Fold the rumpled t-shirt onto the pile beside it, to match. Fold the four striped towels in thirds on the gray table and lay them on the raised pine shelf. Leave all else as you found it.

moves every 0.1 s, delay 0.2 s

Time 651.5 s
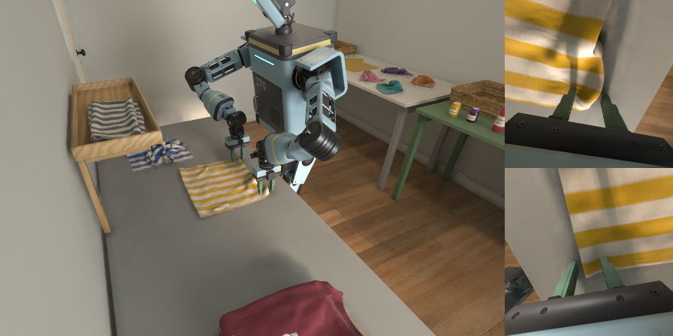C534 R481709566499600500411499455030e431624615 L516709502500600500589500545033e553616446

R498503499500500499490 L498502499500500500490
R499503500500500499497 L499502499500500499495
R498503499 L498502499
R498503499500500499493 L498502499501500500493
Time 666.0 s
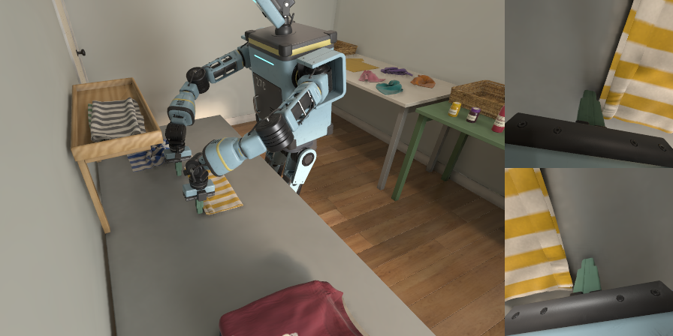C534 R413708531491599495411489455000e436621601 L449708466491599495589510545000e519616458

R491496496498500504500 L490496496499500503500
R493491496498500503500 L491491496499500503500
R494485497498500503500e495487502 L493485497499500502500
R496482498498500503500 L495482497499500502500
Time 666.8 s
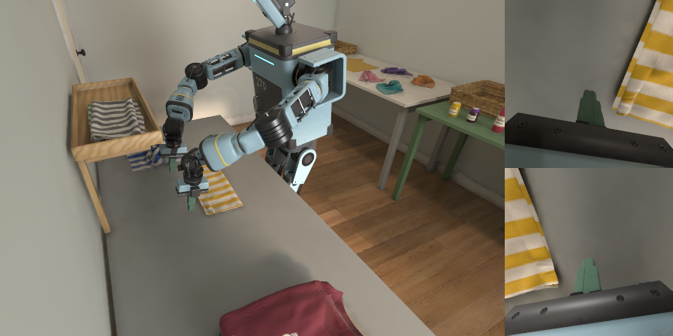C534 R408701529482598490413480456000e435616602 L443702463485599493588517544000e519612458

hold
hold
R512493507501500498510 L512493505500500498510
R524485513503500497517 L525485510501500497517
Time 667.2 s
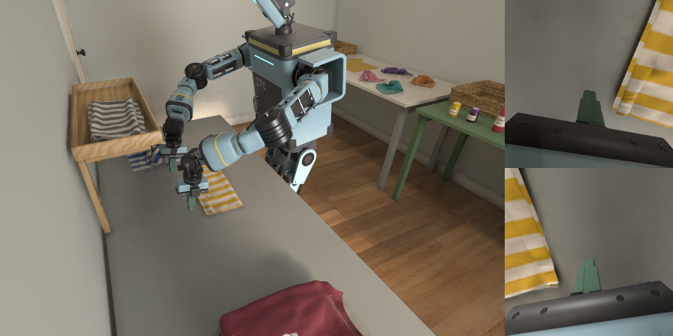C534 R408701529482598490413480456000e434616602 L443701463485599493588517544000e519612458

R529482516503500496500 L530482512502500497500
R531486516503500495508 L531487513502500496509
R531491516503500495500e493489511 L529491513502500495500
R530494515503500495504e495490509 L529494513502500495504e514491492
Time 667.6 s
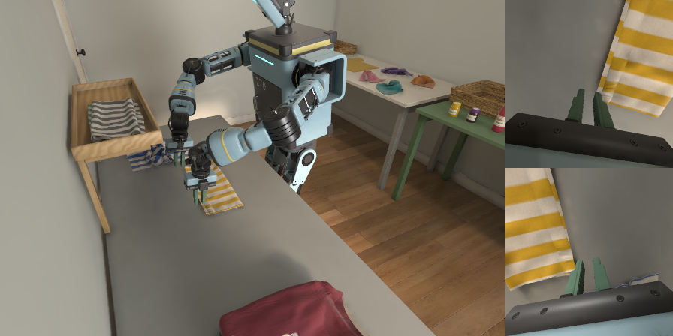C534 R419695535488599494412486455025e430610608 L455695468490599495589512545025e527607452

R529498515502500496500 L529498513502500496500
R530501515501500497503 L529501513501500497503
R530504516502500497500 L530504513501500498500
R529506515502500497504 L530506513501500498504
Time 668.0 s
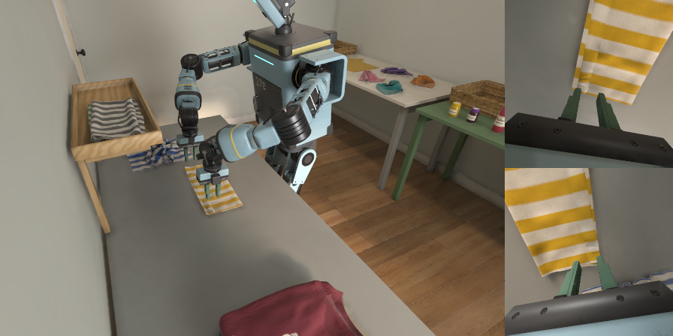C534 R432693541493600497411492455032e428608613 L467694474495600497589506545032e533605449

R530508515501500497500 L529509513502500498500
R530511515501500497504e499504504 L529511513502500497504
R530515515502500497500 L529514513e510504497
R528516514502500497500 L528515513501500498500e508504498
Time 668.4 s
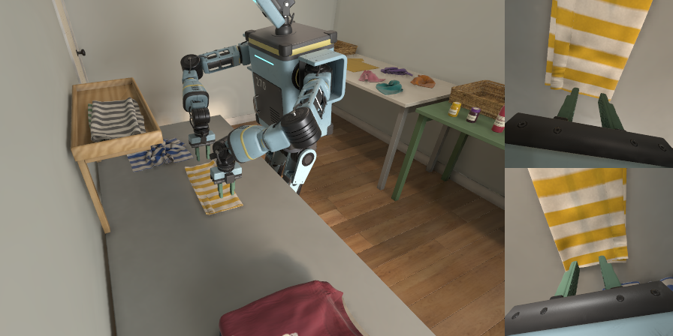C534 R445697548497600499411497455040e428610615 L480697480498600499589502545040e540606447

R518510509 L517510508
L506504503
hold
hold
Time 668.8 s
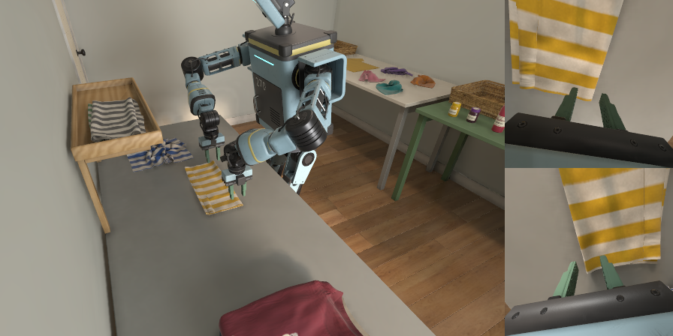C534 R453701552499600500411500455040e428612615 L487702484500600500589501545040e542608447

hold
hold
R500508500 L500507500
R500516499499500499500 L501515501
R500520499 L502519501
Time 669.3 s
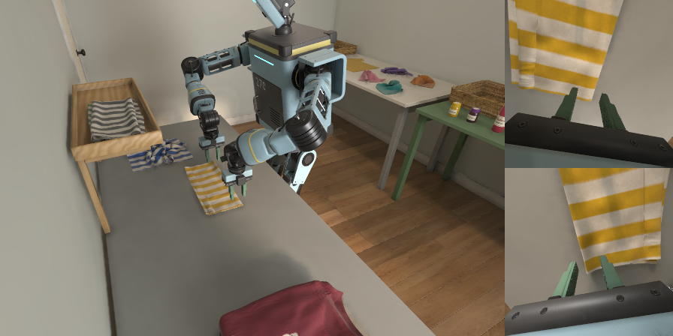C534 R452702552499600501411500455040e428613615 L487702483500600500589500545040e542608447

R500517499 L501517501
R501510500 L501510501
hold
L501503500
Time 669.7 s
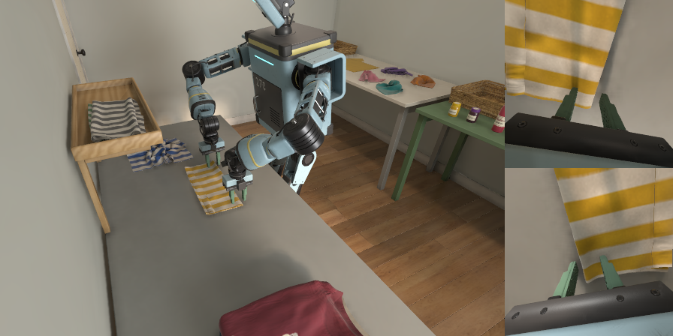C534 R452708552500600500411500455040e429617615 L488709484499600500589501545040e540612448

hold
R500504501500500499494 L501503500501500499494
R500503500
R499503500501500499491 L500502500500500499493
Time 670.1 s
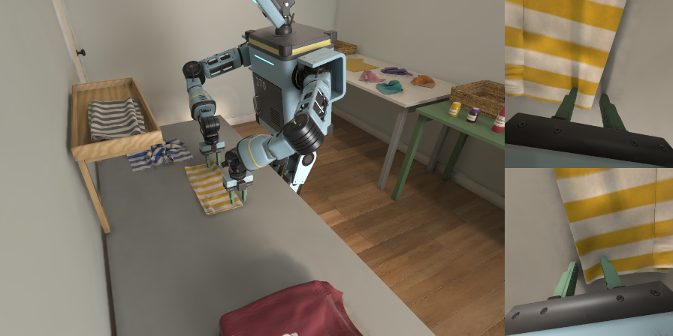C534 R452708552499600499411499455038e429617615 L488709484499600499589501545035e540612448

L500502499
R499503500501500499490 L500502499501500499492
R498503500500500499490 L499502499
R498503500500500499496 L498502499500500499494
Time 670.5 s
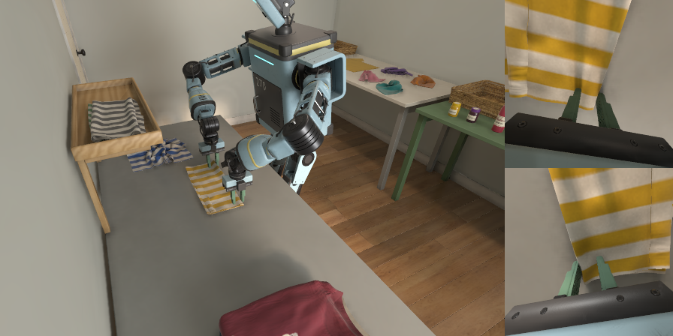C534 R452708551500600500411500455020e429617614 L487709484499600499589501545021e540612448

R498503500 L498502499500500499500
R497503500501500500493 L498502498500500499494
R497503500
R497503500500500500494 L498503498500500500497
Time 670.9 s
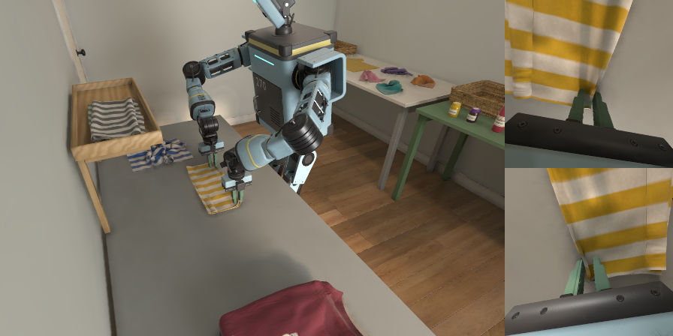C534 R451708551500600500411500455012e429617614 L487709483500600500589500545010e539612448

R497503500500500500494
R497503500500500500503 L499502498500500500504
R497503500500501500495 L499502498500500499495
hold
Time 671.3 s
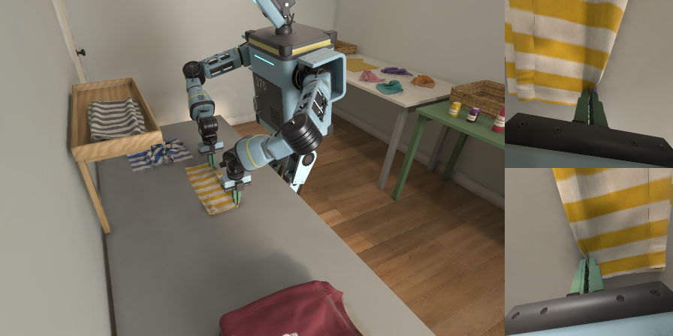C534 R451708550500600499411500455005e429617614 L486709483500600500589500545004e539612448

R498503501501500500500
hold
hold
hold
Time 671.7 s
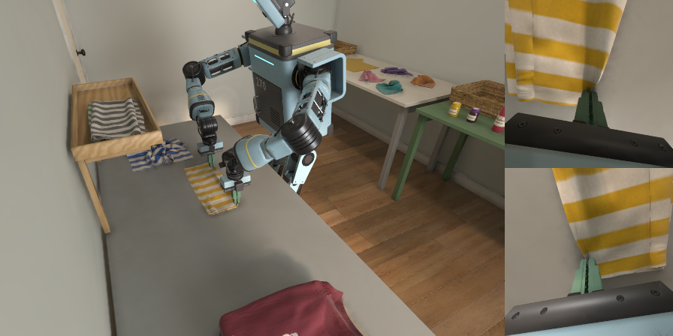C534 R451708550500600499411500455002e429617614 L486709483500600500589500545003e539612448

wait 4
R498495502 L500494499
R498486502 L501485498500499500500
R499478501 L500477499
R500476502e496482503 L501475499
R500474502 L501473499
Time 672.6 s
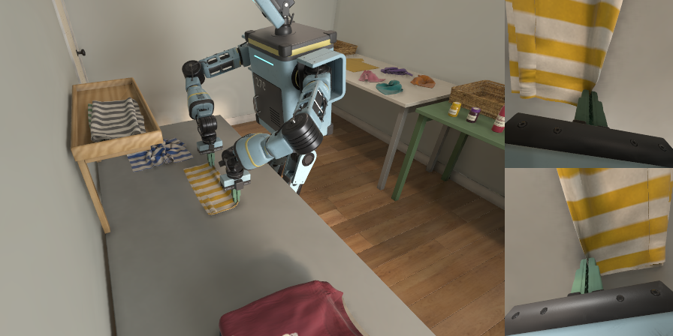C534 R450704551500600500411500455002e428614616 L486704483500600500589500546003e541609447

R500472501 L501471499
R502469502 L502469500500500500500e508483496
R503465503501500501500 L503465501
R505462504500500501500 L507461502499500501500
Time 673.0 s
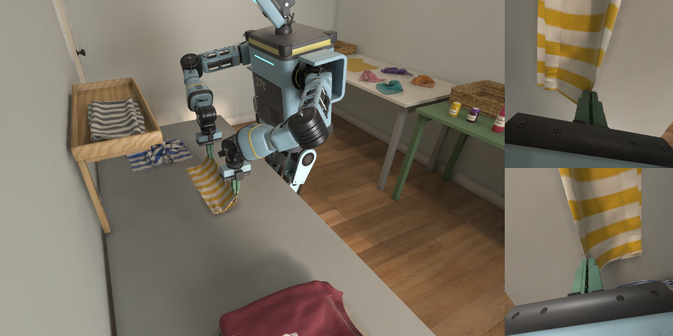C534 R450693551500600499411500455002e426606618 L486692483500600500589500546003e545603445

R508459504500500501500e498473505 L509458503
R510457505500500501500e499471505 L511457504
R511457506500500501500e499473505 L511458505499500500500
R511460507500500501500e499476505 L512460506
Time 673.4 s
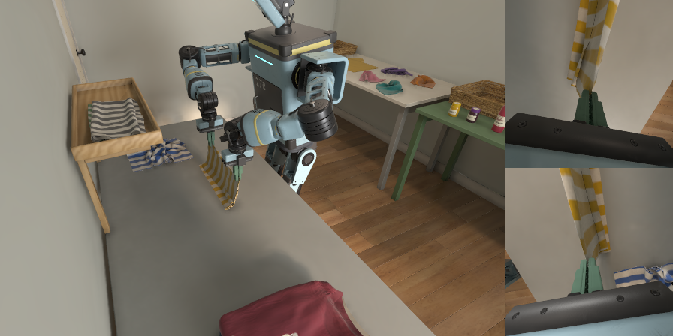C534 R453675552498600499411498455002e425595620 L489675484498600499589502546003e552595444

R511462507e501477504 L512462505499500500500
R511464506 L512464505
R511467506 L512467505
R512470507 L513469505500500500500
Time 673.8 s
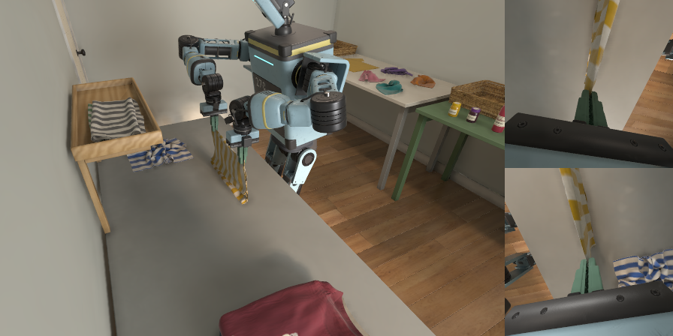C534 R458658555497600498411496455002e425584622 L494658487497600498589504546003e558589444

R512470507500500501500 L513470505
R513471507 L514471506
R514473507 L515472507499500500500
R514474508 L515473506
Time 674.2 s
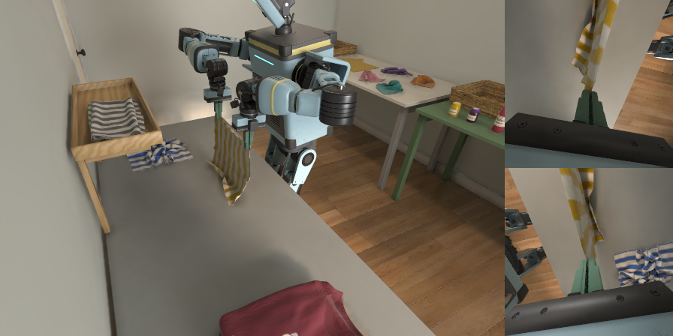C534 R464644558496600497411495455002e426577624 L499644489496600499589504546003e563586444

R515474508e506480501 L516474506e510489502
R516476509501501501500 L517476507e510489502
R515479508 L515479507
R510488505500500500500 L509487504
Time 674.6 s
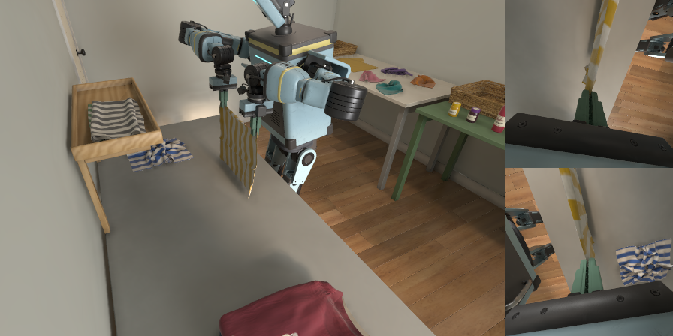C534 R470633561496600497411495455002e429569624 L506632493495600498589505545003e568581445

R503496502
hold
hold
hold
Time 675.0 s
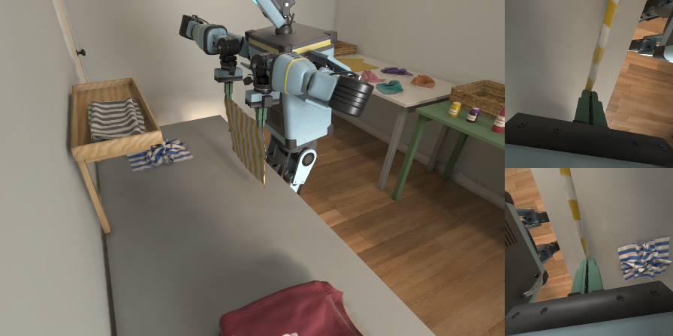C534 R474628563495600497411495455002e429567625 L509628495495600498589505545003e569580445

hold
hold
hold
hold
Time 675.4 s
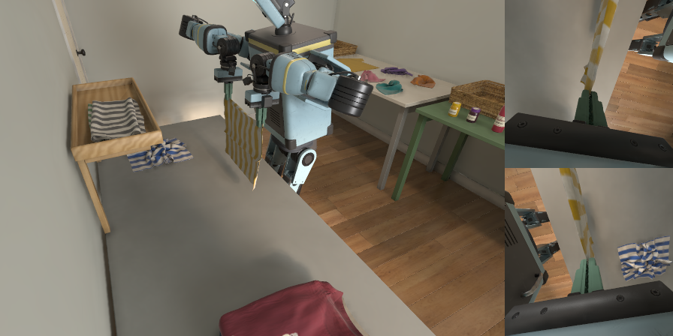C534 R474628563495600497411495455002e429567625 L509628495495600498589505545003e569580445

hold
hold
hold
hold
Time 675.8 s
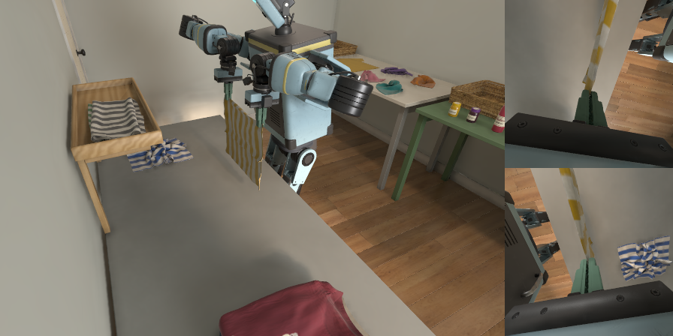C534 R474628563495600497411495455002e429567625 L509628495496600498589505545003e569580445

hold
hold
hold
hold
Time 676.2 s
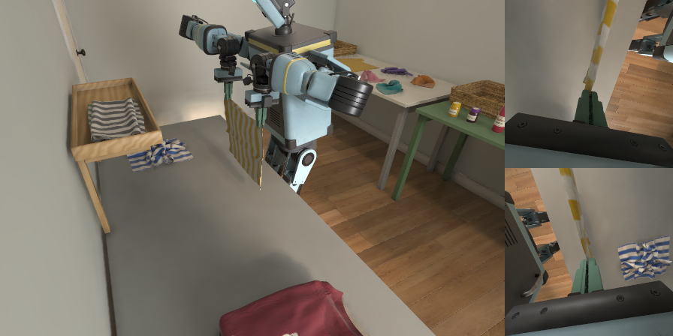C534 R474628563495600497411495455002e429567625 L509628495496600498589505545003e569580445

hold
hold
hold
hold
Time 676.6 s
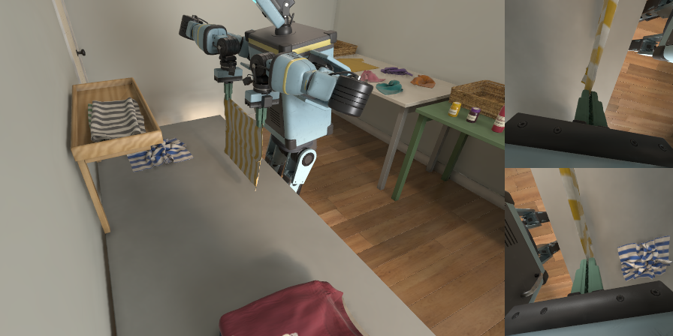C534 R474628563495600497411495455002e429567625 L509628495496600498589505545003e569580445

hold
hold
hold
hold
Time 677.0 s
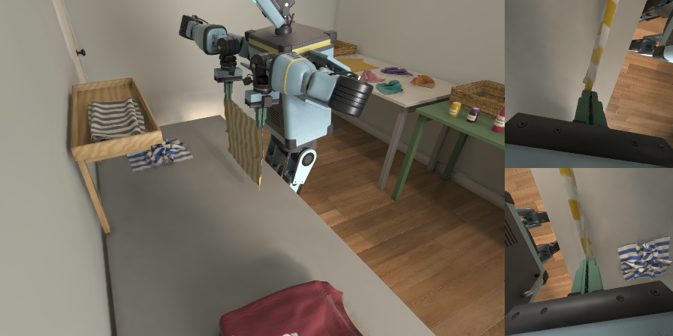C534 R474628563495600497411495455002e429567625 L509628495496600498589505545003e569580445

hold
hold
hold
hold
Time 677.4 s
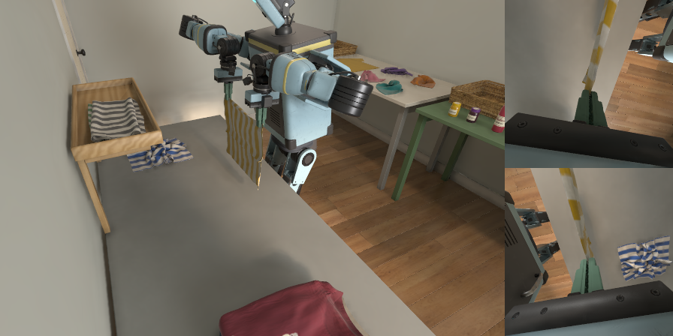C534 R474628563495600497411495455002e429567625 L509628495496600498589505545003e569580445

hold
hold
hold
hold
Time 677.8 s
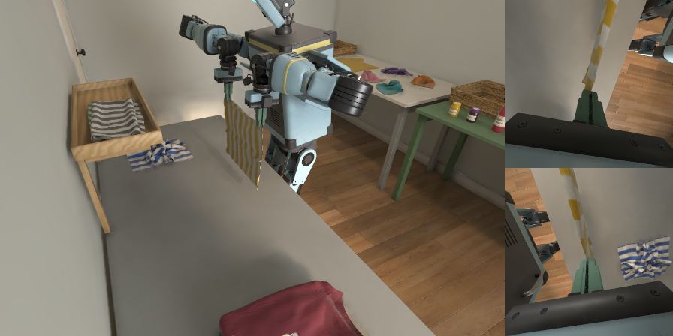C534 R474628563495600497411495455002e429567625 L509628495496600498589505545003e569580445

hold
hold
hold
hold
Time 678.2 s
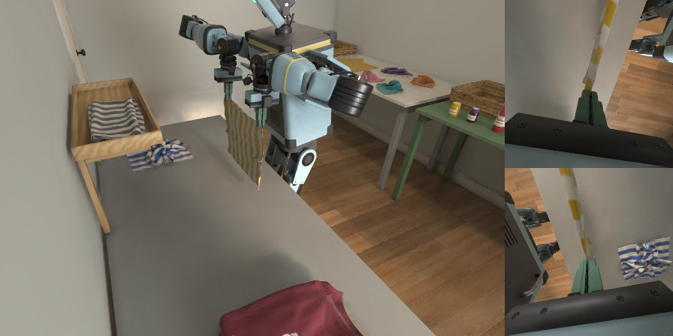C534 R474628563495600497411495455002e429567625 L509628495496600498589505545003e569580445

hold
hold
hold
hold
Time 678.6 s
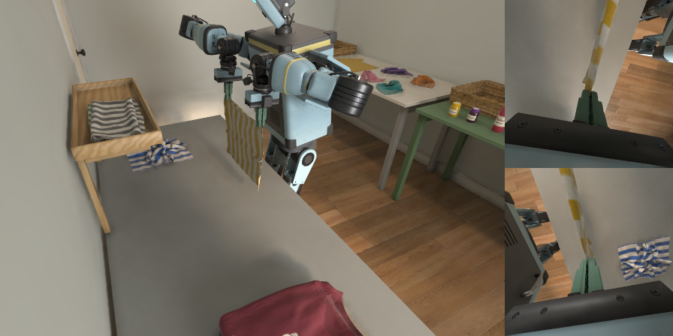C534 R474628563495600497411495455002e429567625 L509628495496600498589505545003e569580445

hold
hold
hold
hold
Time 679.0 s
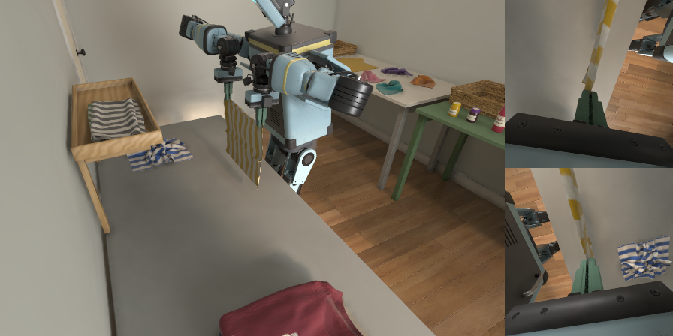C534 R474628563495600497411495455002e429567625 L509628495496600498589505545003e569580445

hold
hold
R486499494500500501500 L487499493499500501500
R472498487500500502500 L473498486498500502500
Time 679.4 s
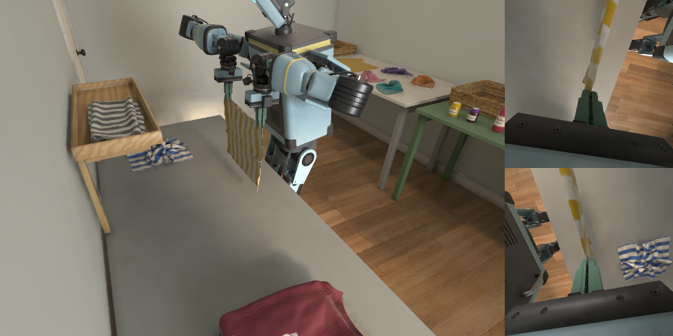C534 R474628563495600497411495455002e429567625 L509628495496600498589505545003e569580445

R465498483500500502500 L466498483498500502500
R465499483500500502500 L466499483499500502500
R467499484499500503500 L467499483499500503500
R468499484499500503500e500501499 L468499484498500503500e483495502
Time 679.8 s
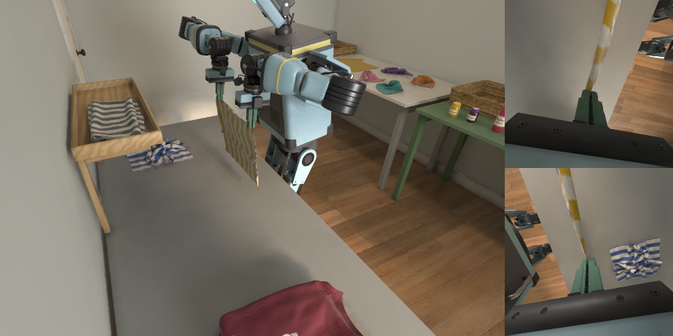C534 R461627557493600497411493455002e428569625 L497627488493600497589508545003e562580445

R468500484499500503500e500501498 L468499484498500503500e482494503
R468501485499500503500e500503496 L467500484498500502500e482496502
R469502485e499504496 L468501484498500502500e482498502
R469501485499500502500 L469501485498500503500e483498503
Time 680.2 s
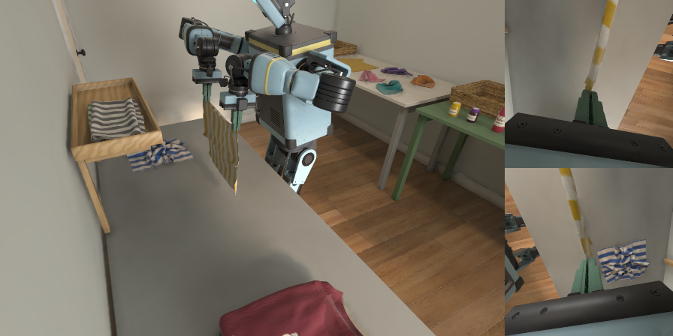C534 R449626550490599495411489455002e428570625 L484626482490599495589511545003e555578445

R468502484499500502500 L468501485
R467502483499500502500 L467502484499500502500
R466505483500500502500 L465504483
R465505483500500502500 L464505483499500502500
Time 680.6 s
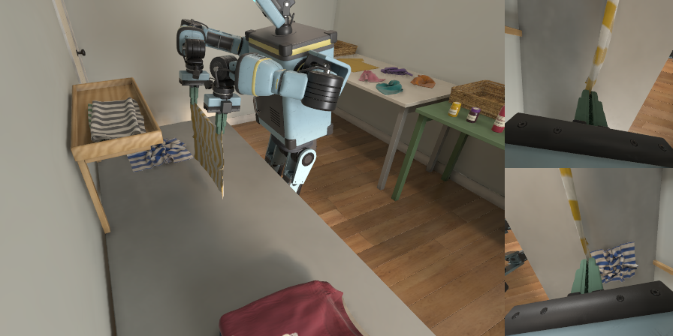C534 R436626543488599494412486455002e428572622 L471626475487599493588514545003e547578447

R467506484499500502500 L467505484
R471506486 L472506486e482500505
R479507489499500502500 L479506490499500502500e487499504
R486508493 L486507493
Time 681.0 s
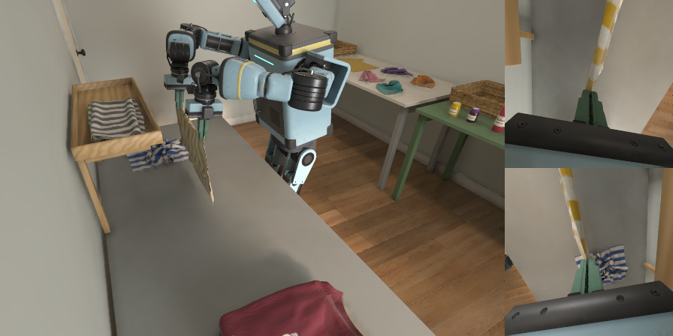C534 R422628537486599493412485455002e428575617 L458628468486599493588516545003e538578449

R495510497 L495510497
R501514501501500499500 L501514500500500499500
R505517503501500498500e499506500 L505517503501500498500
R507518503501500498500e499506501 L507519504501500498500
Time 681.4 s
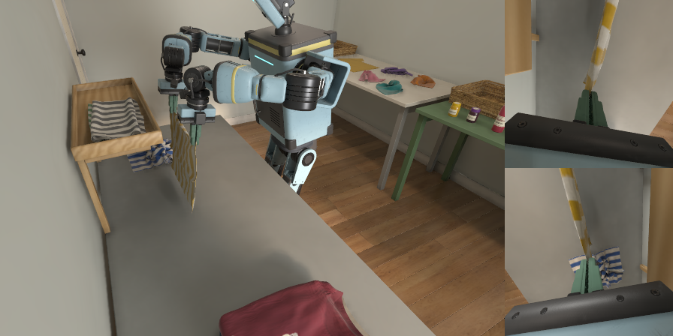C534 R419633535485599494412484455002e428578615 L454633466485599492588517545003e536580449

R510519505501500497500e498507503 L511519505501500497500
R514521507501500497500 L515520507502500497500
R517520509501500497500 L518519508502500497500
R520520511502500497500 L520521509501500497500
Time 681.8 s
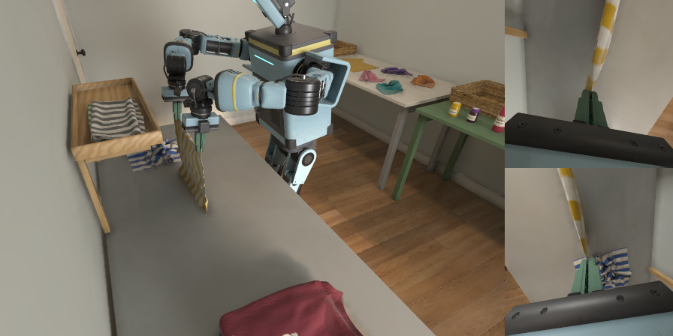C534 R423641537489599495411488455002e427581616 L459641469489599494589512545003e537583448

R522522512502500497500 L522523510501500497500
R523524511502500497500 L523524511501500497500
R524525512501500497500 L524525511502500497500
R524526513501500497500e498510504 L524526511502500497500
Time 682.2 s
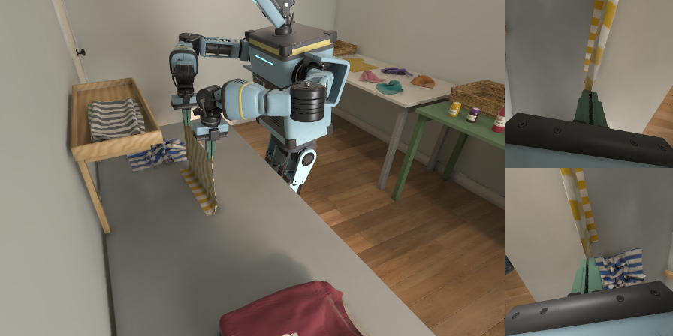C534 R432651542493600498411493455002e426586618 L468651473493600496589508545003e542587446

R525527513501500497500 L525528512501500497500
R526528513502500497500 L526529513501500497500e509508497
R526529513502500497500 L527529513501500497500
R527529513501500497500 L526528512501500497500
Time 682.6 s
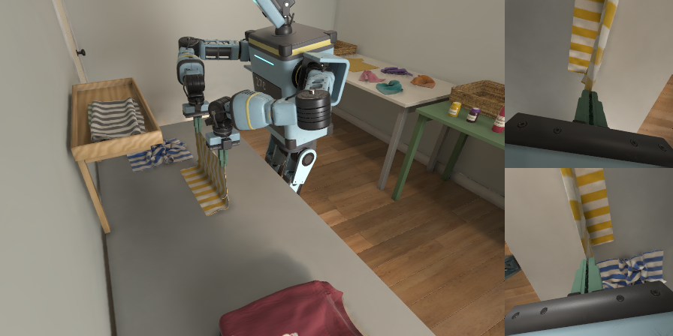C534 R443663547497600499411497455002e425591620 L478663479498600498589503545003e546591445

R527529514501500497500 L527529512501500497500
R528531514502500497500 L528531513502500497500
R528532514502500497500e502517497 L528532513502500497500
R528531514501500497500 L528533513501500497500
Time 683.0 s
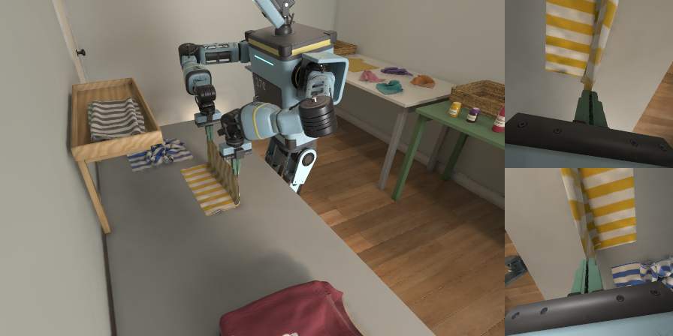C534 R454676553502600502411502455002e425599620 L490675485502600500589498545003e550597444

R525529513501500497500 L526531513501500498500
R523529512502500497500 L523529511501500497500
R520526510501500497500 L519525509501500497500
R517523508501500498500 L516522507501500497500e499508501
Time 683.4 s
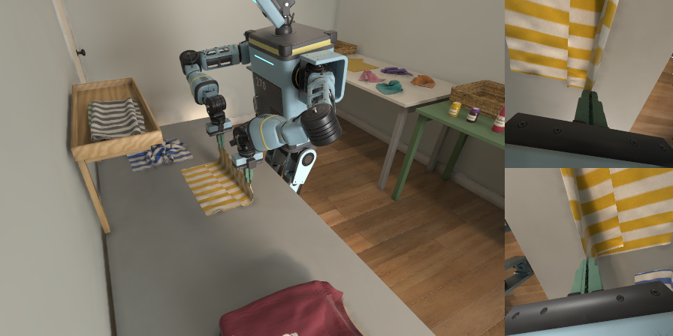C534 R465689559506600504411507455002e426608619 L501689490505600502589494545003e552603444

R513520507501500498500 L514520507501500498500e498507501
R510517505501500498500 L511518505501500498500e498507501
R506511504 L507511503
hold
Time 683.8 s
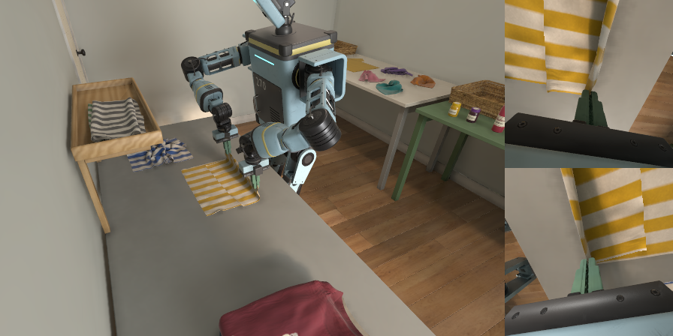C534 R471698562509599505411510455002e428614618 L507698493509600504589490545003e551607445

L500500500
hold
R501500500500500500510 L500500500500500500510
R502500502 L502500499
R504499504500499500516 L503500500501500499515
